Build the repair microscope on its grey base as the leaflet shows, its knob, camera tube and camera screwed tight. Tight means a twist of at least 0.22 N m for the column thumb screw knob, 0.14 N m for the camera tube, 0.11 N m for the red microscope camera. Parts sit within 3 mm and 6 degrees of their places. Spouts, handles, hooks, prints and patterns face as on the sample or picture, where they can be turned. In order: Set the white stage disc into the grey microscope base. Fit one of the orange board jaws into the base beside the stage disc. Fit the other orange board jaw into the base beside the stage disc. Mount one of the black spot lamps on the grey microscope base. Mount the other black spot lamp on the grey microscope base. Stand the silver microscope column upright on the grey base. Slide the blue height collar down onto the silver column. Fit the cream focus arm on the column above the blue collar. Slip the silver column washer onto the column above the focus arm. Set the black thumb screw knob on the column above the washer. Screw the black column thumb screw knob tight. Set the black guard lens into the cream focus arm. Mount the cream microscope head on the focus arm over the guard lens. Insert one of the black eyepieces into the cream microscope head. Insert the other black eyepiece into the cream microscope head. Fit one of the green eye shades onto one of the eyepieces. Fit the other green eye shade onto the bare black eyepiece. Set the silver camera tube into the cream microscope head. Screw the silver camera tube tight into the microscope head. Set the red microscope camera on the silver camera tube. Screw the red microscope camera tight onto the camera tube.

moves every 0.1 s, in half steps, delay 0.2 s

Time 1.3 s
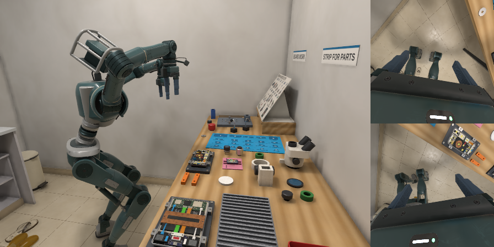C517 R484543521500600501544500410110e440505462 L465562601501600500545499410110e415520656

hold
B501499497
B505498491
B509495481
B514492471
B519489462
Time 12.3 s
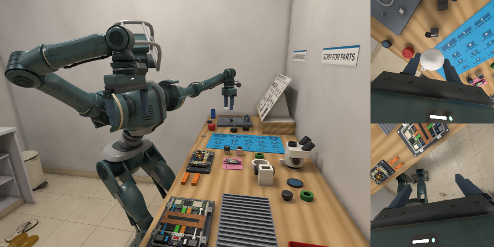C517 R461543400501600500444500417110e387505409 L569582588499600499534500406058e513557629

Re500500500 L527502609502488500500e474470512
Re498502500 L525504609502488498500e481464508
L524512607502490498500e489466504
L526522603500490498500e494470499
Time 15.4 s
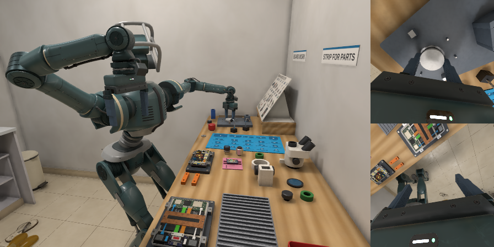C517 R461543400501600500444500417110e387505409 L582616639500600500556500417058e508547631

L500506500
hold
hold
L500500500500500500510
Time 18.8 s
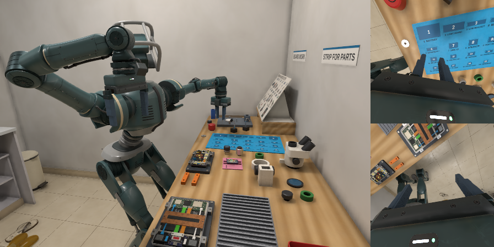C517 R461543400501600500444500417110e387505409 L550591558500600500578500437033e520549625

L460502398500490500500
L460502398498490500500e582508401
L460500398498490500500e573504391
L459498400500490500500e565504382
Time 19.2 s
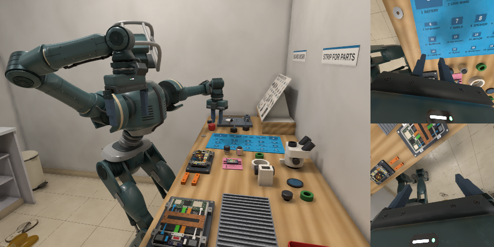C517 R461543399501600500444500417110e387505409 L542591537500600500582500442033e539552610

L458500398500490500500e556504376
L460500398500490500500
L460500398498490500500
L458500398498490500500e518484382
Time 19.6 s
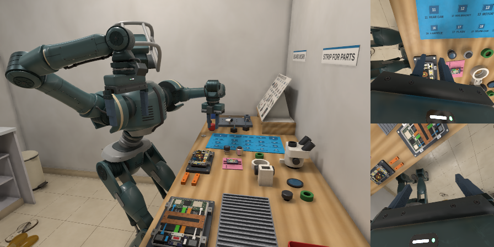C517 R461543400501600500444500417110e387505409 L534591515500600500586500448033e553553585

L458500398498490500500e506470382
L460500398498490498500e499476388
L460502398498492498500e488488386
L460502398498492500500
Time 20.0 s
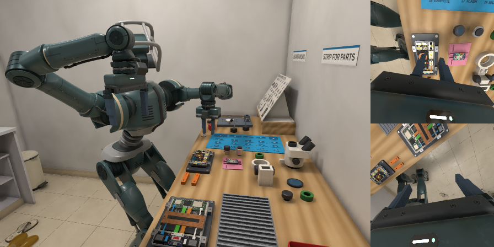C517 R461543400501600500444500417110e387505409 L525591493499600500589501455033e558550560

L458500398500490500500
L458500398500490500500
L461504400498490500500
L461512400498492500500
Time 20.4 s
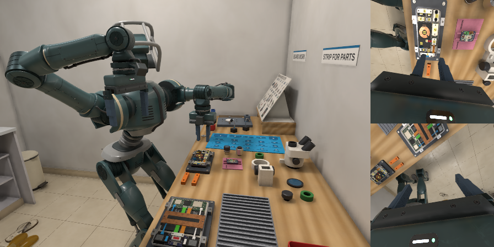C517 R461543399501600500444500417110e387505409 L517591472500600500592500461033e555548536

L463524403498492498500
L470552427498490500500
L482576453498490500500
L493572477498494500500
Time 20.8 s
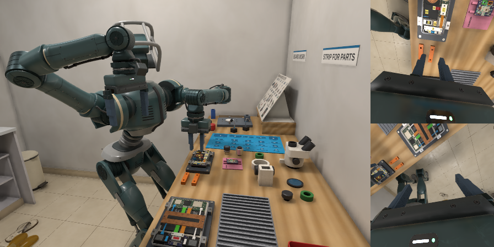C517 R461543399501600500444500417110e387505409 L508594451500600500594500467033e545548516

L498550492498496500500
L502528500
L502516502
hold
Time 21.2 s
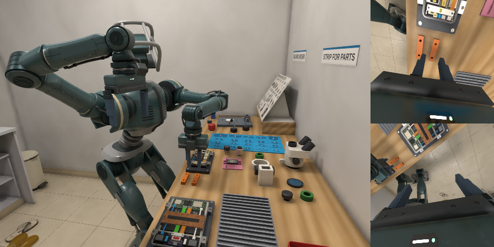C517 R461543399501600500444500417110e387505409 L506607444499600500596500472033e542555511

L500504500
hold
hold
hold
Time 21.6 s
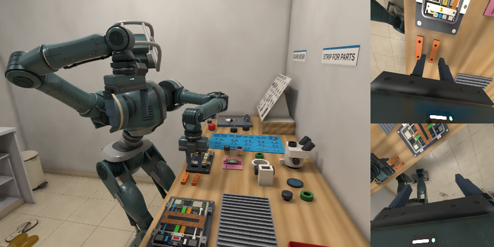C517 R461543399501600500444500417110e387505409 L506609444499600499596500473033e542556511

L504518499
L506538499502502500500
L506550499
L502546500
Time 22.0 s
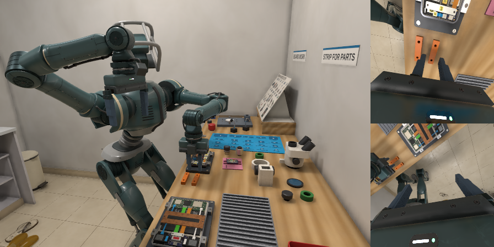C517 R461543400501600500444500417110e387505409 L506612444499600499596500473033e542556511

L500538500
L500528500
L500516500
hold
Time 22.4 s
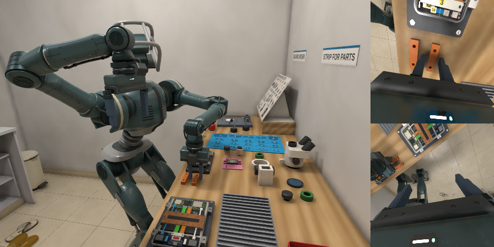C517 R461543400501600500444500417110e387505409 L507621444500600500596500472033e541561511

hold
L500498500500500500468
hold
hold
L500500500
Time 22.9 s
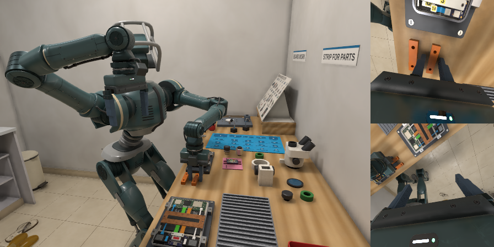C517 R461543399501600500444500417110e387505409 L507622444500600500596500472031e541562511

hold
hold
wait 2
L500480500
L502456500
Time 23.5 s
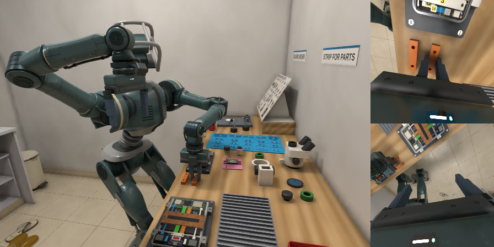C517 R461543399501600500444500417110e387505409 L507622444500600500596500472017e541562511

L502428498
L502412502
L505400513
L514404530500498500500
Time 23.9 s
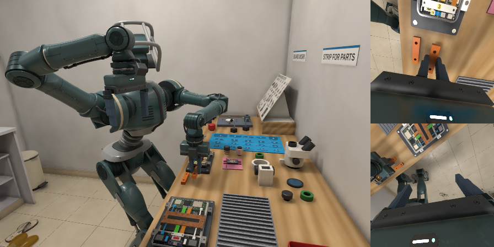C517 R461543399501600500444500417110e387505409 L507611444500600500596500472017e542558511

L528428557
L540456584
L545480599
L548492602
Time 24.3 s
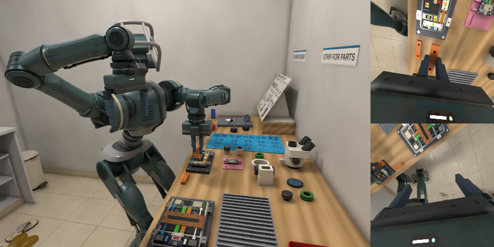C517 R461543399501600500444500417110e387505409 L511594453500600499596500473017e546548517

L548498602502498500500
L548500602
L548502604
L548502604
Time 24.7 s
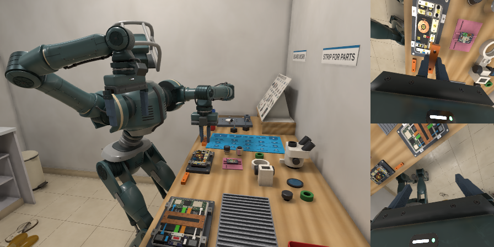C517 R461543399501600500444500417110e387505409 L521591474500600499596499474017e555548537

L548502602502498502500
L548502602
L548502602
L546500603
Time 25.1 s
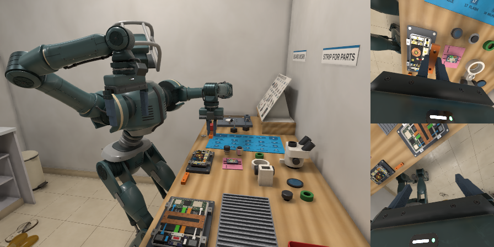C517 R461543399501600500444500417110e387505409 L531592496500600500597500474017e558550562

L546500601500498500500
L548500600
L548500602
L548500602
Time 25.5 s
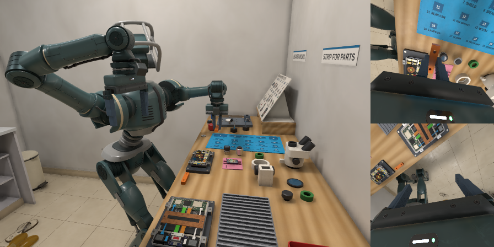C517 R461543399501600500444500417110e387505409 L541592518500600499597500475017e552551588

L548500602
L548500600502498500500
L548500600
L548498600500498500500
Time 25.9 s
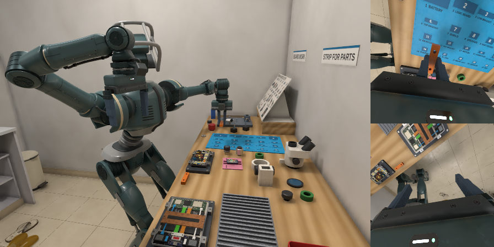C517 R461543399501600500444500417110e387505409 L551592539500600499597500475017e539551610

L548500602
L548500602
L548500600e450500533
L548500600502498500500
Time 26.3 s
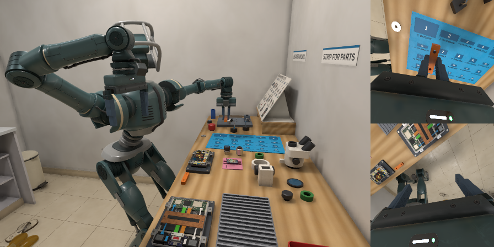C517 R461543400501600500444500417110e387505409 L561592561500600499597500477017e524550623

L548500602
L548500602
L548500600
L549500600500498500500
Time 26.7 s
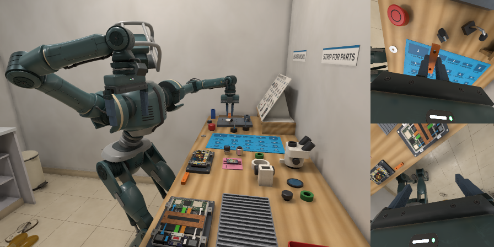C517 R461543400501600500444500417110e387505409 L570592583500600500597500478017e514549629

L548500600e498504502
L548500600e502508500
L549502600502500498500
L549504600
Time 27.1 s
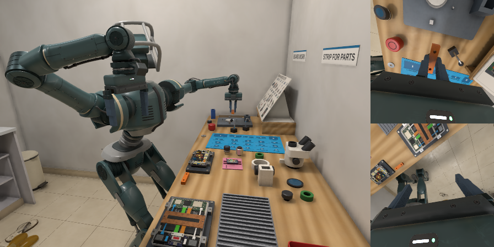C517 R461543399501600500444500417110e387505409 L580592604500600499598500479017e511549630

L549508600
L546520595502498500500
L538548576
L528572554
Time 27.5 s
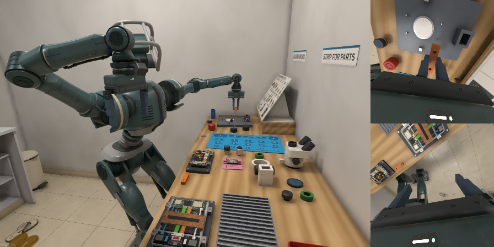C517 R461543399501600500444500417110e387505409 L590593626500600500598500479017e515549628

L516568527500500498500
L506550507
L502528498
L500516498
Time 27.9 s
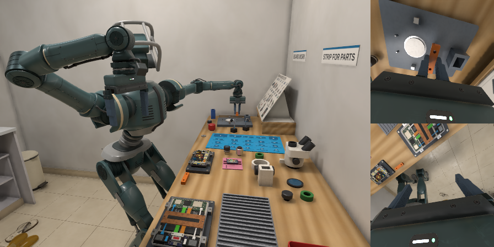C517 R461543400501600500444500417110e387505409 L595606636500600500598500480017e520550625

L500508500
L500504500
hold
hold
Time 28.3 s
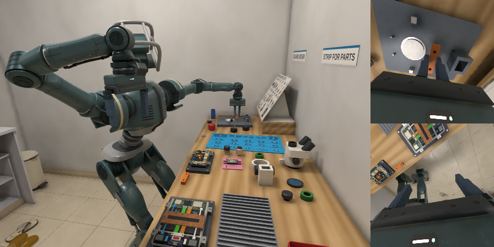C517 R461543400501600500444500417110e387505409 L595609636501600500598499480017e520550625

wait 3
L500512500502498500500
L500522500
L500522500
L500512500
L500508500
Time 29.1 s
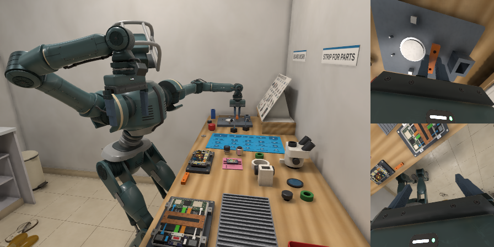C517 R461543399501600500444500417110e387505409 L595612636501600500598499481017e520550625

L500508500
L500510500
L500508500
L502506500
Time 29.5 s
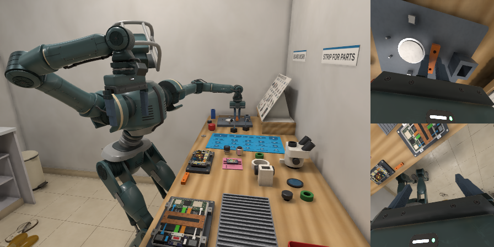C517 R461543399501600500444500417110e387505409 L595614636501600500598499481017e521550625

hold
hold
hold
L502504500
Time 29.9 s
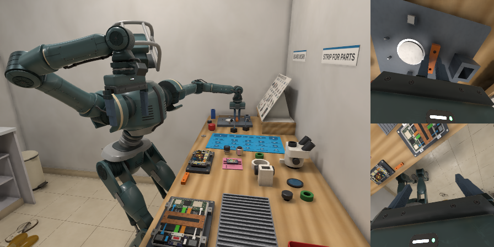C517 R461543400501600500444500417110e387505409 L595615636500600501598500481017e521550625

L502508500
L502510500
L502510500
hold
L502502498500500500510
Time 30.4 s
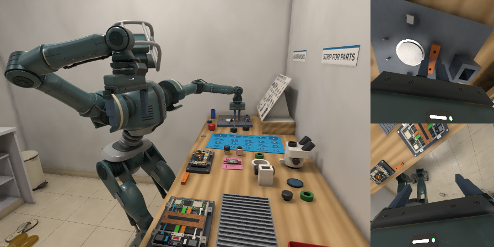C517 R461543399501600500444500417110e387505409 L595616636500600501598500481017e521550625

hold
L500500500
hold
hold
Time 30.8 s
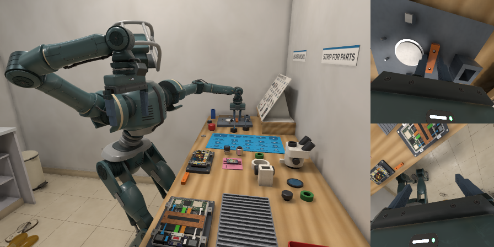C517 R461543399501600500444500417110e387505409 L595617635500600500598500480027e521550625

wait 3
L500478500
L500452500500500500517
L500422500
L497406495
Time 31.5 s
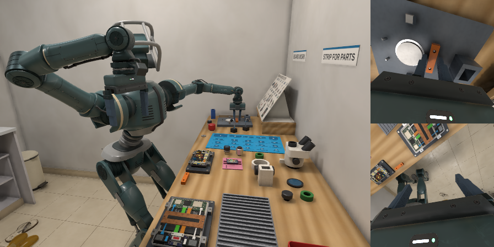C517 R461543400501600500444500417110e387505409 L595616636500600500598500481027e521550625

L486408472e482502512
L472424446
L459452423
L450476408
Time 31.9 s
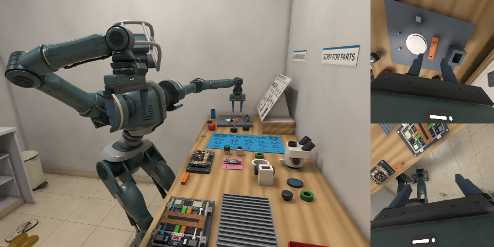C517 R461543400501600500444500417110e387505409 L594598633501600500598499481044e519549626

L447492401498502500500
L446498399
L446500399e485504507
L446500399e493508504
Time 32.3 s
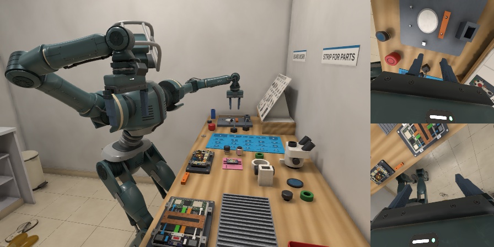C517 R461543399501600500444500417110e387505409 L584591615501600501598499480044e511549630

L446502399
L446502399498502502500
L446502399
L446502399
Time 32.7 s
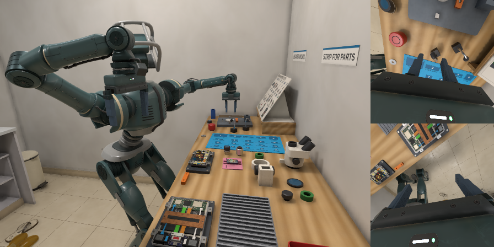C517 R461543400501600500444500417110e387505409 L573590595501600500598499480044e509549631

L446502399
L446500399
L449500400
L447502401500502502500
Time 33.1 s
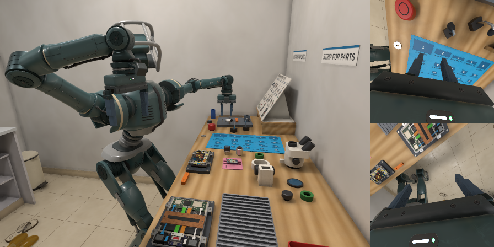C517 R461543400501600500444500417110e387505409 L562591573501600500598499479044e513549629

L447502401
L447500401
Re498500500 L449498400e576502433
L449500400
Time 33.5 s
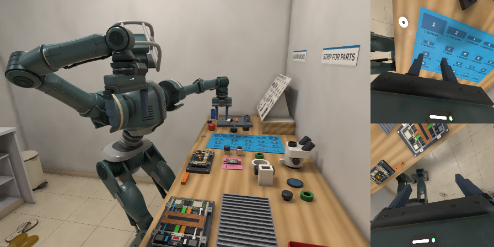C517 R461543400501600500444500417110e387505409 L551591552500600501598500478044e526550621

L449500402
L447502403498502500500
L447500401
L449500400e554494378
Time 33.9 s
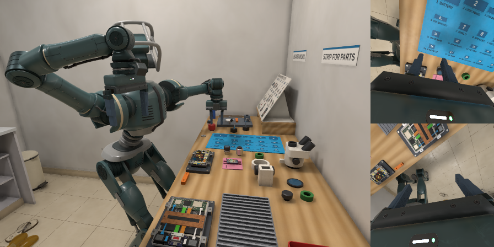C517 R461543399501600500444500417110e387505409 L540591531500600501598500478044e543550605

L449500400500500500500e545492372
L449500400e532492371
L447500401e521492373
L447500401
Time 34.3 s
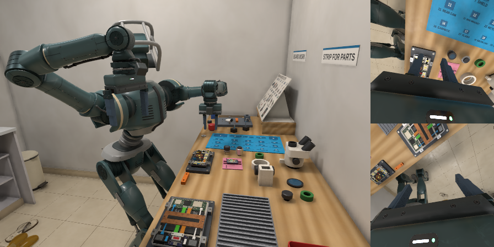C517 R461543400501600500444500417110e387504409 L529591510500600500597500477044e555549579

L447498401498502498500
L447500401
L447500403
L447502403
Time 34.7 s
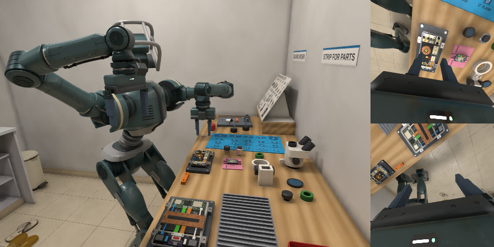C517 R461543400501600500444500417110e387505409 L518591489500600500597500477044e558548552

L449502400
L449504400
L449512402498502500500
L450526408
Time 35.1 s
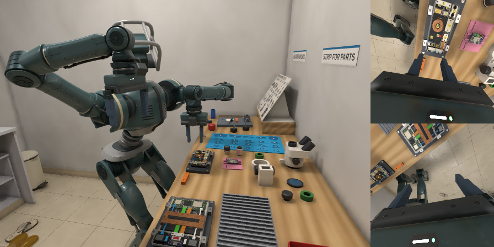C517 R461543400500600500444500417110e387505409 L507591468500600500597500476044e552547528

L463554430
L476578454
L491572477
L496552493
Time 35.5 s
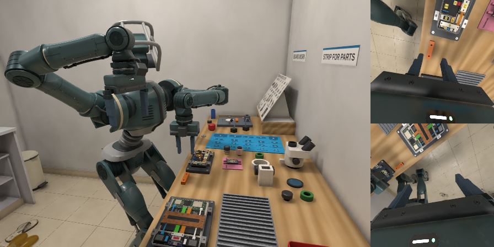C517 R461543399501600500444500417110e387505409 L497597450500600500597500476044e541549510

L500530500
L500516502
L502506500
L502504500
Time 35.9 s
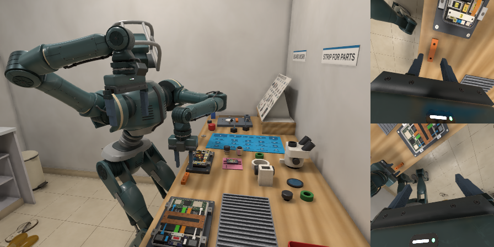C517 R461543400501600500444500417110e387505409 L496608447500600500597500476044e539555508

hold
hold
hold
L500520502500502502500
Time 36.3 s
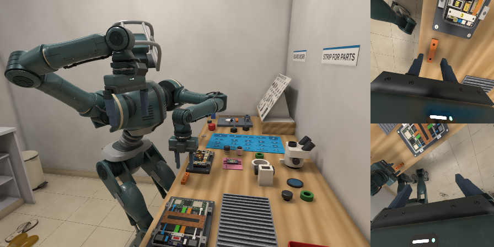C517 R461543399501600500444500417110e387505409 L496609447500600500597500476044e540555508

L500540502
L500548502
L500544500
L500538500
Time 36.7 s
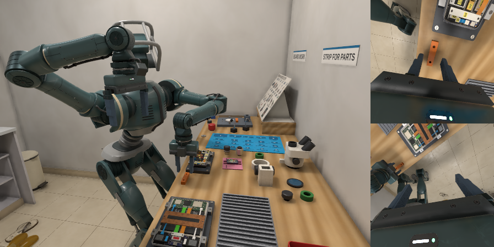C517 R461543399501600500444500417110e387505409 L496615447499600500597501475044e540557509

L500526500
L500514500
hold
L500500500
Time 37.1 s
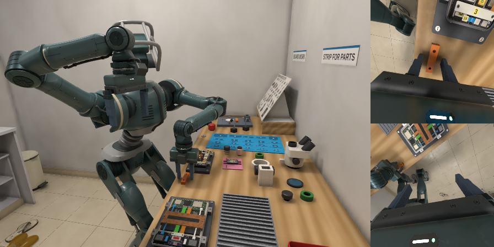C517 R461543399501600500444500417110e387505409 L496622447499600500597501475044e539561509

hold
L500500500500498500460
L500500500500498500460
L500500500500500500462
hold
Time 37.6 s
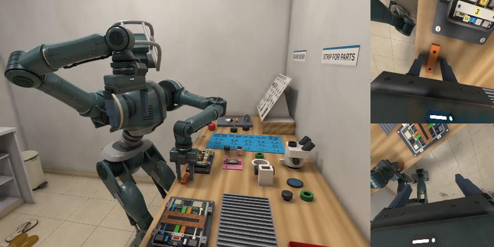C517 R461543399501600500444500417110e387505409 L496622447499600500597501475039e539562509

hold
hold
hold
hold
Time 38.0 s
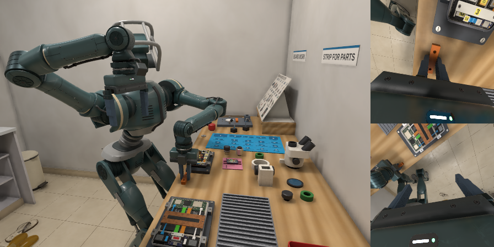C517 R461543399501600500444500417110e387505409 L496622447499600500597501475017e539562509

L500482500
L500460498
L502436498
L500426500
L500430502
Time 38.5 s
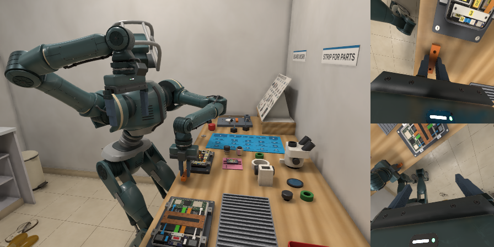C517 R461543399501600500444500417110e387505409 L496617447499600500597501475018e540560509

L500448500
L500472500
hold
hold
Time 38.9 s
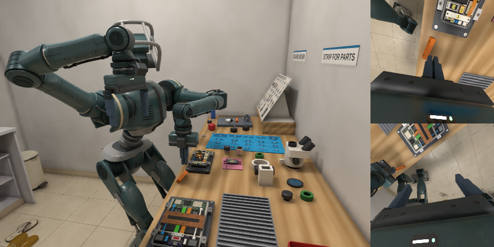C517 R461543400501600500444500417110e387505409 L496604447499600500597501475000e540553509

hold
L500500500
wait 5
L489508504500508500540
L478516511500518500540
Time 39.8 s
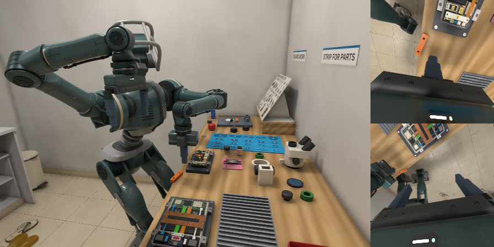C517 R461543399501600500444500417110e387505409 L496603447499600500597501475000e540552509

L468522515500524500540
L466522515500526500533
L472520512500522500500
L479514508500518500500
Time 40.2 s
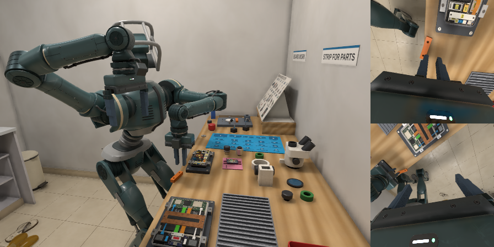C517 R461543400501600500444500417110e387505409 L491607449499600500593501463025e539553508

L487508505500510500500
L493504504500506500500
L496502503
hold
